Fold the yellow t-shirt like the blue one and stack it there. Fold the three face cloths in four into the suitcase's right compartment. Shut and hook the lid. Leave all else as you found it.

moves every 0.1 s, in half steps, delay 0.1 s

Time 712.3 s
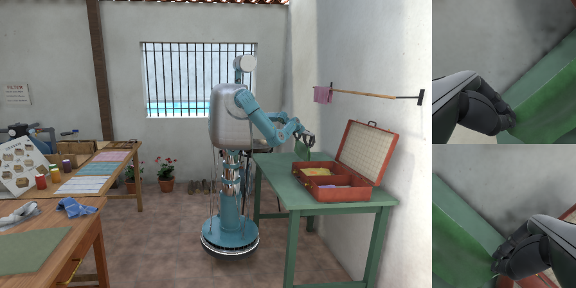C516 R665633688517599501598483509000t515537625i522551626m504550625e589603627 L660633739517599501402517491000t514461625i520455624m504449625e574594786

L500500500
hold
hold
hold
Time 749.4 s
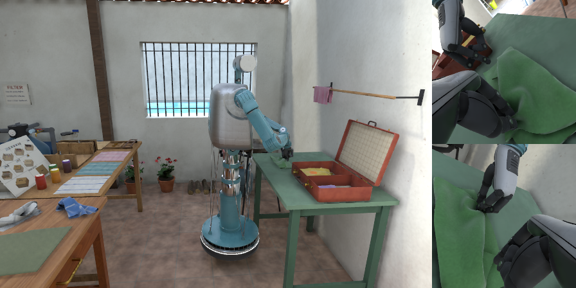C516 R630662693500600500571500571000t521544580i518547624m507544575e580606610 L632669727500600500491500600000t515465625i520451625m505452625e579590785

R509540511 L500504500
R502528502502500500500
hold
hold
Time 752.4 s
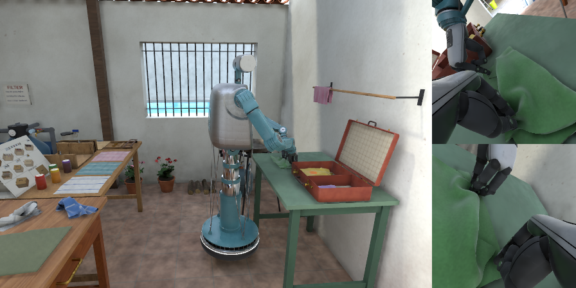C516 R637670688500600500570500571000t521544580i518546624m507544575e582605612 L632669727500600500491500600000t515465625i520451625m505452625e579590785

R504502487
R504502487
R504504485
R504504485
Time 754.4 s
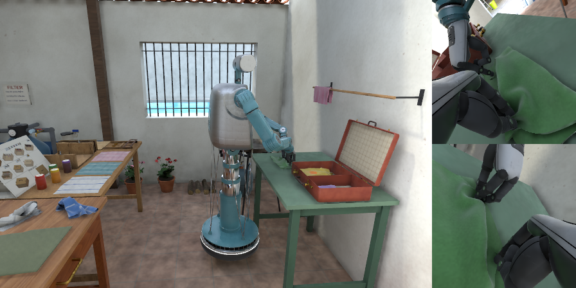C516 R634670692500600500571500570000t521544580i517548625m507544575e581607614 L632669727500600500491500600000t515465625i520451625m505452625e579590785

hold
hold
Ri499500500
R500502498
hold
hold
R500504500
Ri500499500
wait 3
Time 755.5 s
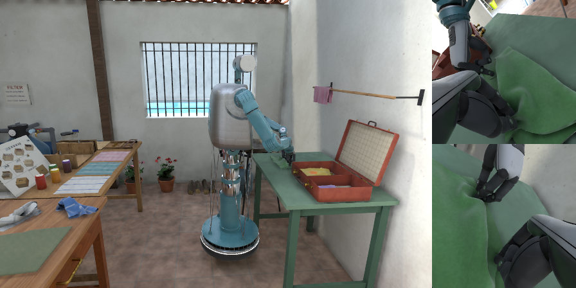C516 R634670692500600500571500570000t521544580i517548624m507544575e580607614 L632669727500600500491500600000t515465625i520451625m505452625e579590785

hold
R502502498
R507502493
R511502489
R510502487
R511502489i499501500
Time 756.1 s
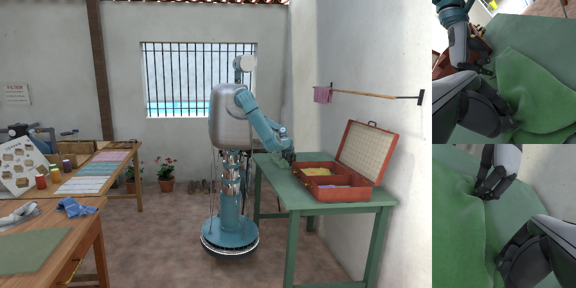C516 R635670691500600500571500570000t521544580i517547624m507544575e581606614 L632669727500600500491500600000t515465625i520451625m505452625e579590785

R513502488
R511500489
R508500487
R507502489502498500500i499501500
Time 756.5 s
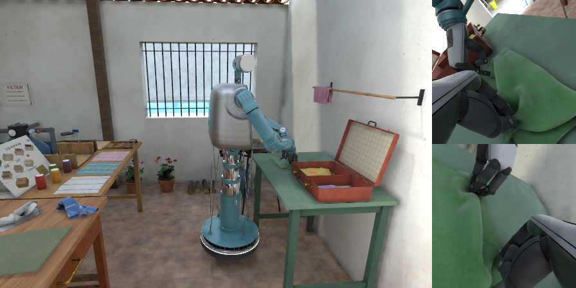C516 R637670688500600500571500570000t521544580i517548624m507544575e582605612 L632669727500600500491500600000t515465625i520451625m505452625e579590785

R507500489
R504502487i500500501
R504502487
R505504489i500498500
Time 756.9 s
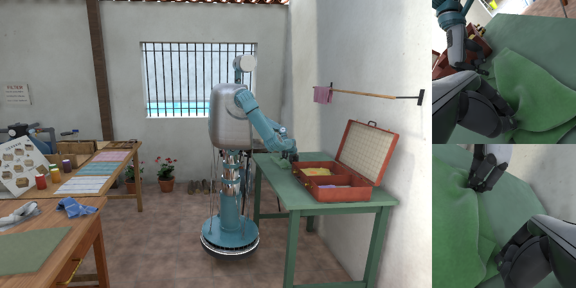C516 R638670686500600500570500571000t521544580i517549625m507544575e582605610 L632669727500600500491500600000t515465625i520451625m505452625e579590785

R506504487
R505502489
hold
Ri500501500
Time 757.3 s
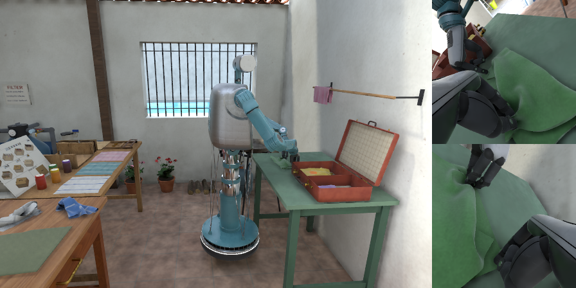C516 R639671683500600501570500571000t521544580i517547624m507544575e582604609 L632669727500600500491500600000t515465625i520451625m505452625e579590785

hold
hold
L496490500
L492480503
L491474505
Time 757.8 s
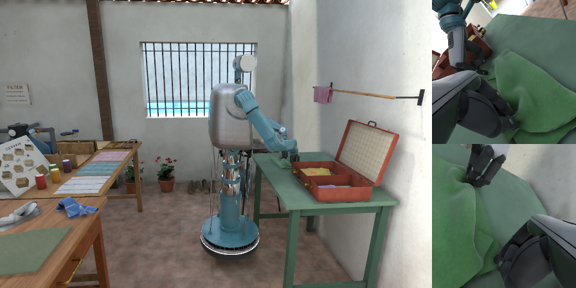C516 R639671683500600501570500571000t521544580i517548624m507544575e582604609 L631668727500600500491500600000t515465625i520451625m505452625e579590786

L489472505
Ri500499499 L479472507500492500500
Ri500498499 L467472512500482500500
Ri500497499 L459472513500476500500
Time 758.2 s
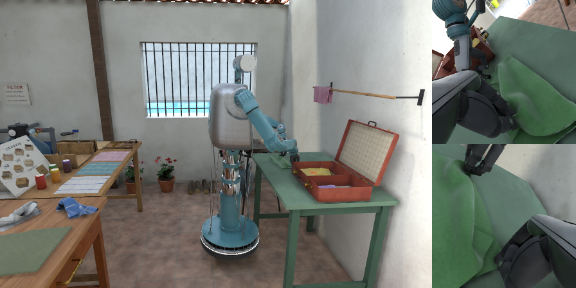C516 R639671683500600501570500571000t521544580i517547623m507544575e582604609 L628662728500600500487500599000t515465625i520451625m505452625e577587792

Ri501496499 L457474513500474500500
Ri501496498 L458486515500472500500
Ri501496498 L458498517500468502500
Ri500499500 L456506520498464502500
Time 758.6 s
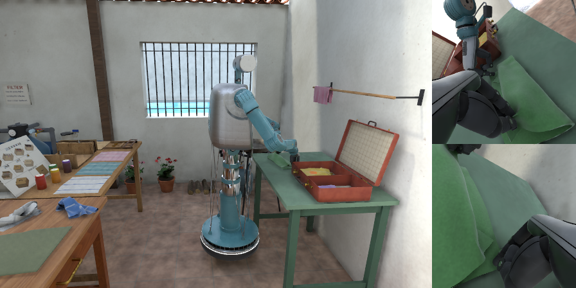C516 R639671683500600501570500571000t521544580i519542622m507544575e582604609 L619658732501600501468499595000t514465625i520451625m505452625e569584802

Ri499505503 L458506519498464500500
Ri499506503 L462514517500470500500
L469522514500474500500
Ri499503501 L472528516500476500500
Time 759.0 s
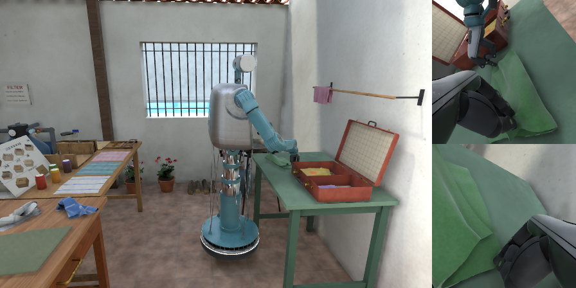C516 R639671683500600501570500571000t521544580i518546624m507544575e582604609 L610660736500600500447500585000t514464625i520451625m505451625e558584808

Ri499503501 L476528515500478500500
L483518508500486500500
hold
hold
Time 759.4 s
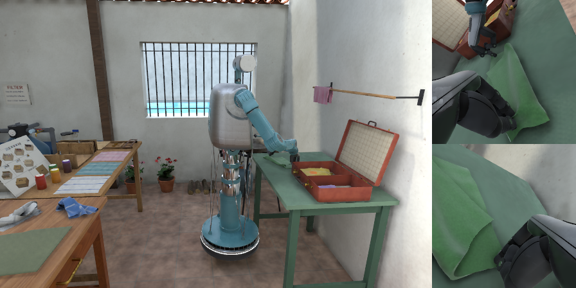C516 R639671683500600501570500571000t521544580i517548624m507544575e582604609 L606665738500600500436500577000t514464625i520451625m505451625e551588809

hold
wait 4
Lt504473489i500513494m500507496
L500498500t502489496i501498499m499495499
Ri499502501 L500496500t500509500i500483501m500484500
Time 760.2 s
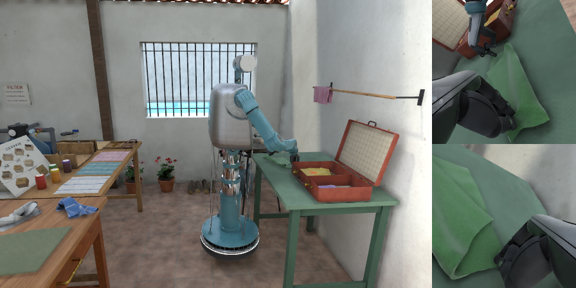C516 R639671683500600501570500571000t521544580i517548625m507544575e582604609 L606665738500600500436500577000t515464625i522451625m504452625e551588809

L500494500t500517500i496479501m500478501
L500494500t501519501i498481500m501483500
L500494500t500510500i498490500m500490500
Lt500503500m500497500
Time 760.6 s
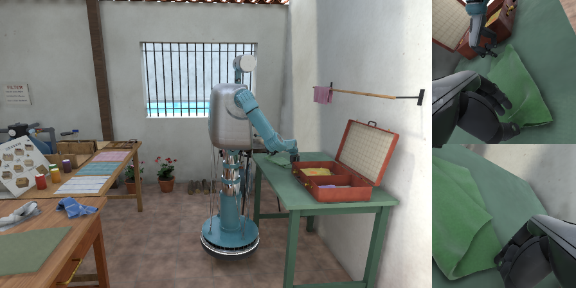C516 R639671683500600501570500571000t521544580i517548624m507544575e582604609 L606664738500600500436500577030t515476625i522431626m504431625e551587809

L500496500i500499500
Lt500499500i500501500
hold
hold
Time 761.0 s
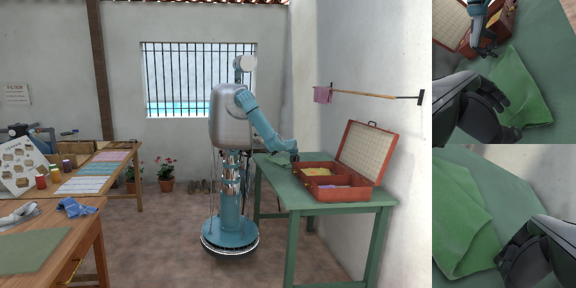C516 R639671683500600501570500571000t521544580i517548624m507544575e582604609 L606663738500600500436500577036t515479624i521428625m504428625e551587810

R500484500 L506484499500490500500
R498464498 L512470499500480500500
R498454498500502500500i500501500 L516464498500474500500
R496456500498504500500 L518464498500474500500
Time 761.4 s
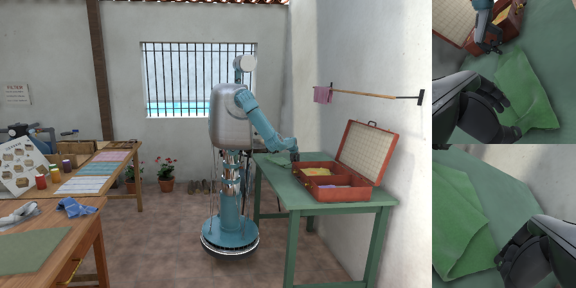C516 R639666683500600501570500571000t521544580i517548625m507544575e582603608 L608659738500600500429500571035t515479624i521428625m504428625e550587810

R494462501498512500500 L524474499500470500500e503508494
R492468503500522500500i500502501 L532484498500466500500
R490472503500528500500i500502501 L536488498500464498500
R490470503500528500500 L536490498500464498500
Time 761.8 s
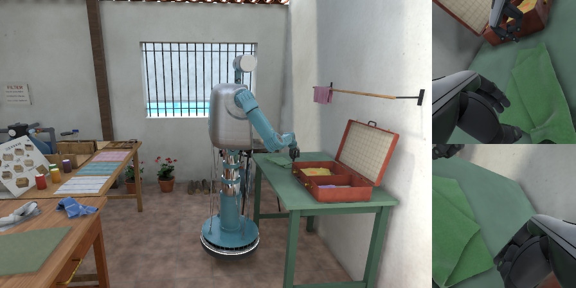C516 R638658683500600500578500562000t521544580i518546624m507544575e581603606 L613654737500600500415500553035t515479624i521428625m504428625e550590808

R490470501500528500500 L534490500500464500500
R490472501500526500500 L532490498500466500500
R494482501500518500500 L522494499502478500500
hold
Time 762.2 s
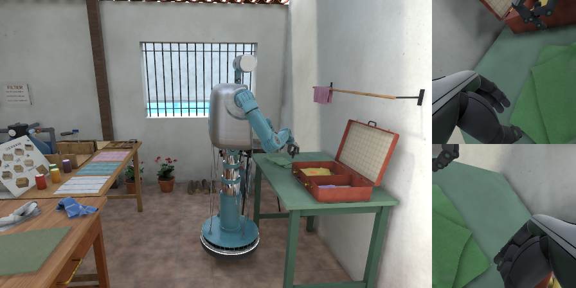C516 R636652684500600500589500546000t521544580i518548625m507544575e578606608 L620652737500600499405500530035t515479624i521428625m504428625e552595803

hold
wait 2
Rt500500507i499509502m499500503
Rt498493527i499525504m499502519
Rt496470542i501544503m498523542
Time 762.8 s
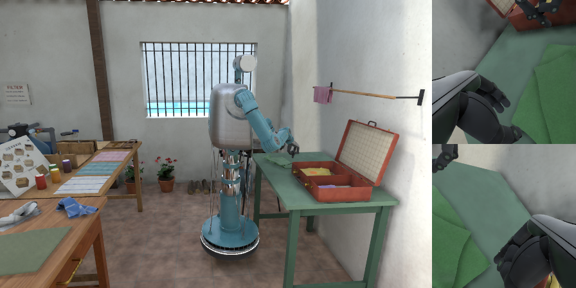C516 R636652684500600500589500545000t521544582i517549625m506543576e578607609 L621652737500600500404500529035t515479624i521428625m504428625e552596801

Rt495448533i502545499m498555544
Rt497455515i504536495m499552527
Rt499476501m500533507
Rt500490498m500516499
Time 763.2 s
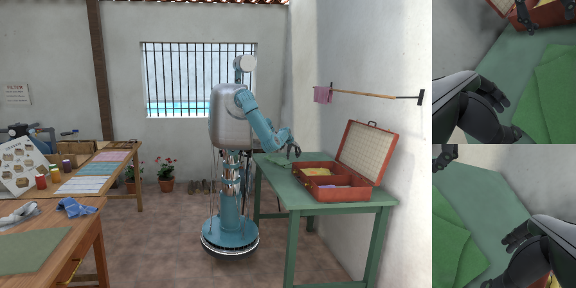C516 R636652684500600500589500545078t516499625i519595627m504589626e578607609 L621652737500600500404500529035t515479624i521428625m504428625e552596801

Rt500494498m500509499
Rt500496499m500506500
hold
hold
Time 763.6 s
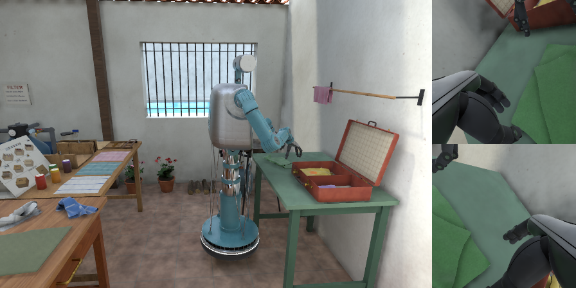C516 R636652684500600500589500545096t516488623i521602625m504606625e578607609 L621652737500600500404500529035t515479624i521428625m504428625e552596801

R500512504500506500500t500508502i501500500m500497500 L506514499500486500500t500498500i500502500m500502500
R501524506500514500500t500514502i501495500m500492500 L514526500500472500500t500496500m500501500
R501530508500516500500t499516501i500491500m500488500 L516530500498466500500t500489498i500507499m500504499
R501530508500516500500t499512500m500488500 L518528502500466498500t500498500i500502500m500501500
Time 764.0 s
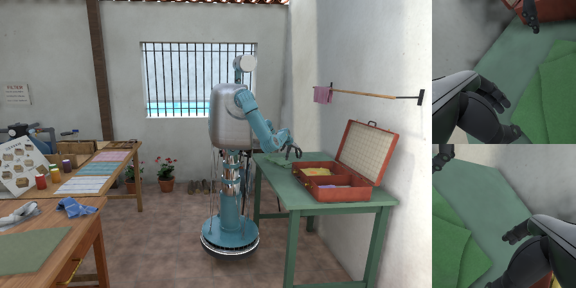C516 R636655685500600500592500539085t516498625i521596627m504601625e577608611 L623655737500600500401500516031t515476624i521430625m504429625e552599798

R501530508500516498500t500510500i500496498m500488500 L516530500500466500500t500502500i500499500m500501500
R501530508500516498500t500511500i500494499m500488500 L516532500500466500500
R501534506500514500500t500512500i500490500m500488500 L512534501500472500500
R502536504500510500500t500510500i500489500m500488500 L506536499502478500500
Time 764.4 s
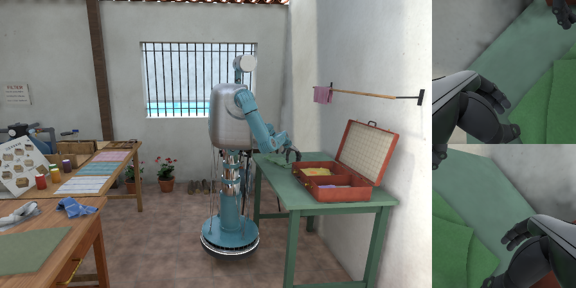C516 R636662686500600500596500528059t515513625i521588626m504585625e574611616 L626662737500600499400500492029t515475624i521431625m504431625e552605790

R500538502500508500500t500509500i500489500m500488500 L504538498502482500500
R500536500500506500500t500503500i500489500m500495500e497504510 L502536498500482498500
R500522500t500503500i500495500m500495500 L502522500
R500508500t500503500i500494500m500496500 L500508500500496500500
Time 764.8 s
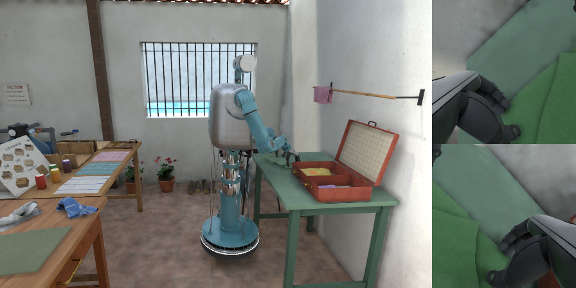C516 R636669687500600500597500523037t515521625i521574626m504573625e572612620 L627669737500600499402500478030t515476624i521430625m504431625e551609783

Rt500506498i500496499m500497499
Rt501515496i500489497m500495498
Rt502519495i500488497m500493498
Rt501510498i500493499m500496500 L500502500
